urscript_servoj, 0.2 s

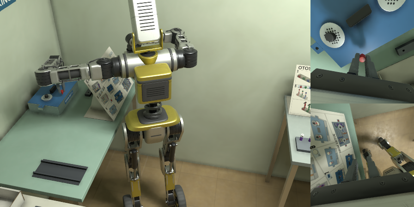R joints 86 8 -83 111 -92 97 -53, 300 40 1021, 0 0 -100, -40 -92 0, 26. L joints 81 94 -96 105 -93 76 30, 327 486 934, 0 0 -100, 32 -95 0, 16. Torso joints 461. Base. Camera -1438 293 2105, 78 -17 -61, -23 -97 -1
servoj([1.4966, 0.1369, -1.4563, 1.9446, -1.5996, 1.6933, -0.9262]) # right
rq_move(195) # right
servoj([1.4195, 1.6428, -1.6678, 1.8332, -1.6293, 1.3244, 0.5280]) # left
rq_move(217) # left
set_torso([0.461])
set_base([0.000, 0.000, 0.0000])

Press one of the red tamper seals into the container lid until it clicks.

servoj([1.3992, 1.7345, -1.6525, 1.7488, -1.5938, 1.3164, 0.3476]) # left
rq_move(254) # left
set_base([0.000, 0.000, 0.0002])
